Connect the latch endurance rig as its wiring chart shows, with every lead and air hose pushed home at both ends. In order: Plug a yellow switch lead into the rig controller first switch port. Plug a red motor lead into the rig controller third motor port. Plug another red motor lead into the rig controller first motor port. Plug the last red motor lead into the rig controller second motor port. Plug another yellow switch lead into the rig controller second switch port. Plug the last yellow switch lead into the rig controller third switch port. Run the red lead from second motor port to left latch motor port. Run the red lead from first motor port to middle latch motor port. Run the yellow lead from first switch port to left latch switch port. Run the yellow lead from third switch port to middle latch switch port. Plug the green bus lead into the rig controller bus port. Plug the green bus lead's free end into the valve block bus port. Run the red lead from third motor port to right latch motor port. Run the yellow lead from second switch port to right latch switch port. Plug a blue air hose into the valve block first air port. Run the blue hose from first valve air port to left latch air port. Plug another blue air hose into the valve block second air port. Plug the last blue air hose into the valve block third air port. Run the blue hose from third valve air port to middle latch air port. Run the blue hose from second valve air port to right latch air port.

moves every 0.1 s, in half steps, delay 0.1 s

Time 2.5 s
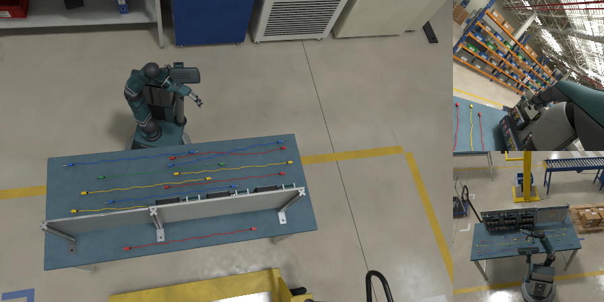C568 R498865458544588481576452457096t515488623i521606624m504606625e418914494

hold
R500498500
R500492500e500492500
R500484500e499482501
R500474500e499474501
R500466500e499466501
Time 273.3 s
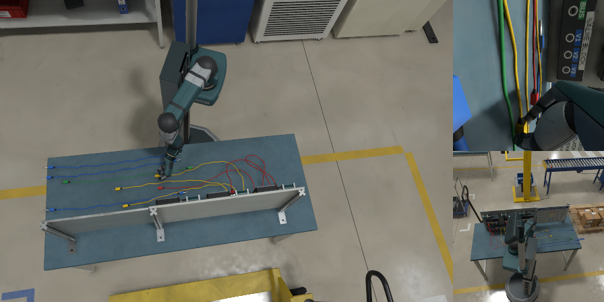C568 R455978397430569481527500404005t514532624i515561625m506544575e474851421

Rt502505499i501494499m500500499
Rt503517495i503483494m500500497
Rt504528489i505473488
Rt505530487i506472486m500500497
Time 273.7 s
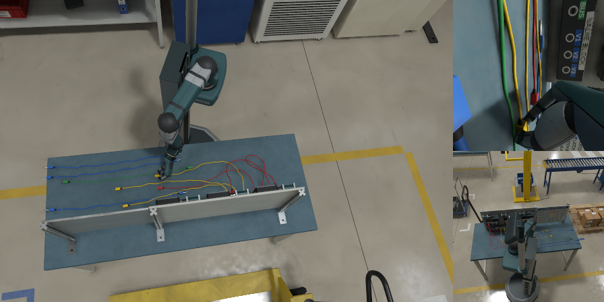C568 R455978397430569481527500404002t514534624i516558626m506544573e474851421

Ri505473487m500500497
Rm500500497
R500490500m500500497
R500470500m500500497
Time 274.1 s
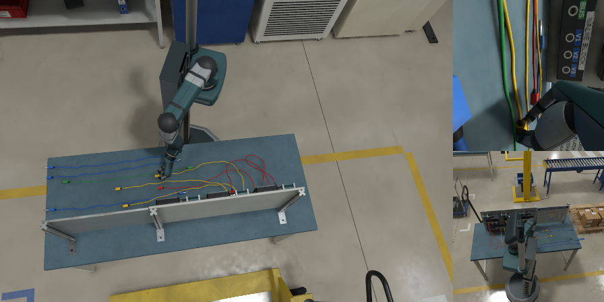C568 R455978397430569481527500404000t513535624i516558625m506544570e474851421

R501454499
R500446500i505472487m500500497
R500456500
R499478501m500500497
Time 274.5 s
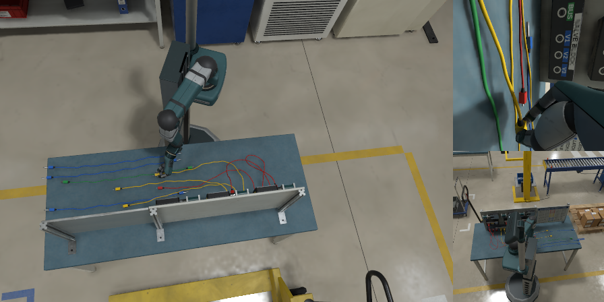C568 R455969397431569481527500404000t513536624i516558625m506544566e474843421

hold
hold
Ri505472486m500501499
hold
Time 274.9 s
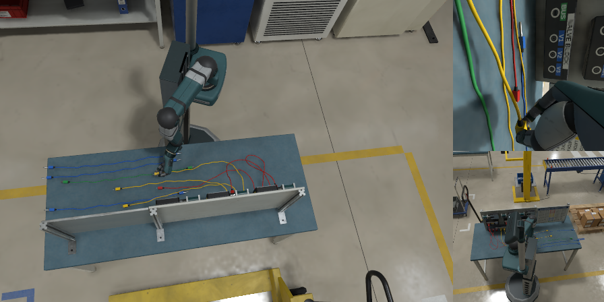C568 R455967397430569481527500404000t512535624i516558626m507544564e474840421

R507480502504498499500t507534484i506467482
R520450504510496496500t507535483i506466481
R529424505514492495500
R537410507517492492500t509535483
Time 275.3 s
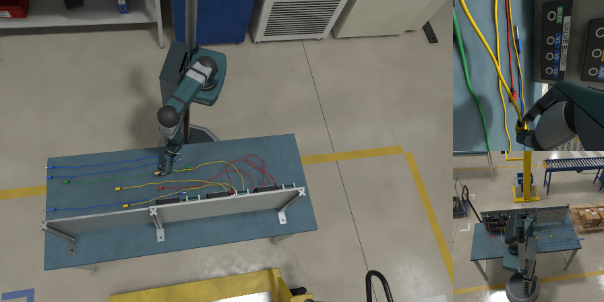C568 R457962397432571482528503404000t511536624i517557626m507545563e475834421

R539402507520490492500i506467481
R541400509520490492500
R541400509520488492500t513535483
R542400510521488494500
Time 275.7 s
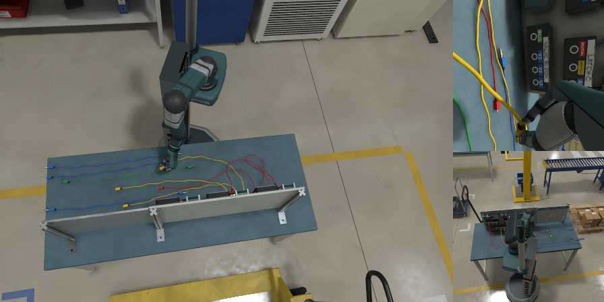C568 R465942399436576487535513407000t508536624i517556625m507545563e483808427

R544400509521488494500
R546402509519488494500
R558414509519484494500t515535483
R575430510520478495500
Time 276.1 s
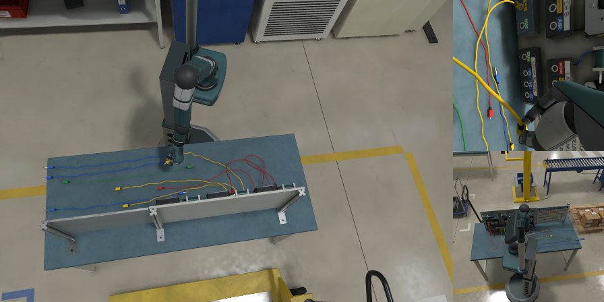C568 R474921401441580492544524414000t508536624i517556625m507545563e495783442

R590452507523474495500
R603472506526470495500
R609484506526468495500
R612488506524468497500t515536482i506469482
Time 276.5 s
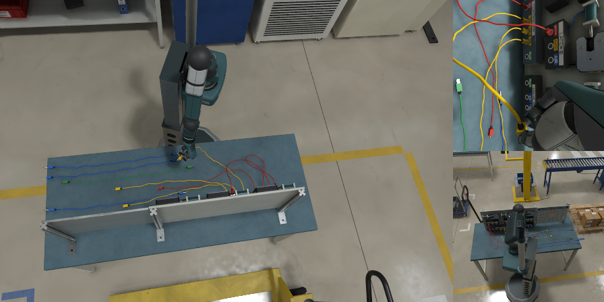C568 R492911403444583494560535428000t509536624i517556625m507545563e507772454

R606488506523468498500
R595490505521472499500
R569494504514480501500
hold
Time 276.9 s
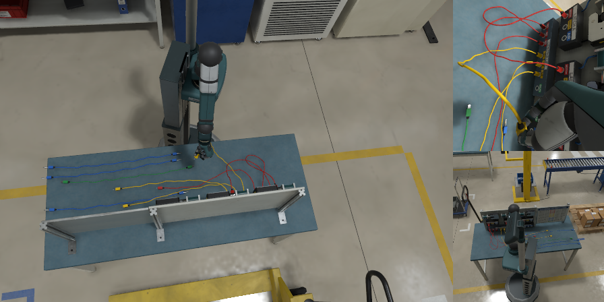C568 R512908404446584496574545450000t509536624i517556625m507545563e516771457

R513500499t515536482
hold
R506500500501500499500
hold
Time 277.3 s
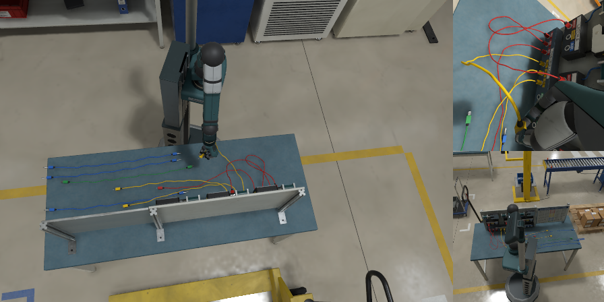C568 R516908405446584496576546454001t515535625i516556625m507545563e517771457

Rt505537481i507469483
R499500499t501536482 B500500502
Rt498536482 B496500511
B490500525
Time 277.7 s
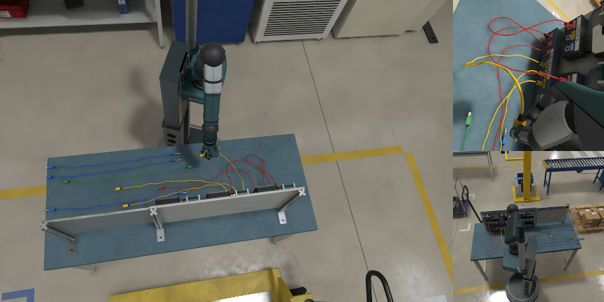C568 R516908405446584496576546454000t524535624i516556625m507545563e518771457

R500498503t497535482i507468482 B483499537
B478499547
Rt496535482 B474499555
B472499562
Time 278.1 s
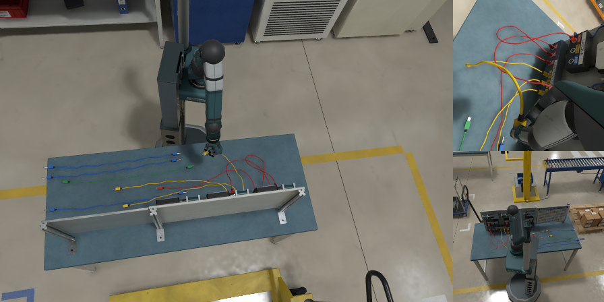C568 R522908408447584490581546464000t523535624i516557625m507545563e516771460

B470499567
Rt496535482i507467481 B470499568
B471499566
B474499561
